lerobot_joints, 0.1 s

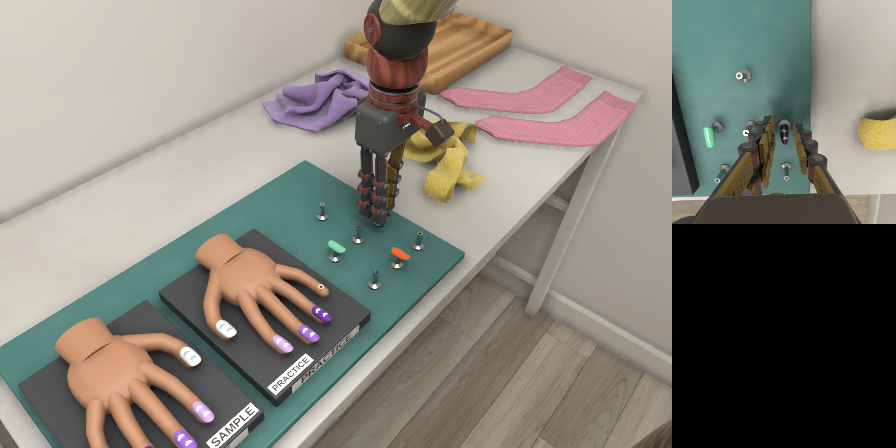R joints 43 32 31 80 1 36 -21, 488 -423 55, 1 0 -100, -39 -92 0, 25. Torso joints 261. Camera 358 181 586, 23 -69 -68, -94 -33 2
{"j1.pos": 43.0, "j2.pos": 32.2, "j3.pos": 31.4, "j4.pos": 79.9, "j5.pos": 0.5, "j6.pos": 36.0, "j7.pos": -20.5, "grip.pos": 19, "t1.pos": 260.8}

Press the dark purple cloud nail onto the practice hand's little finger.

{"j1.pos": 43.0, "j2.pos": 32.1, "j3.pos": 31.4, "j4.pos": 80.0, "j5.pos": 0.5, "j6.pos": 36.1, "j7.pos": -20.6, "grip.pos": 0, "t1.pos": 260.8}
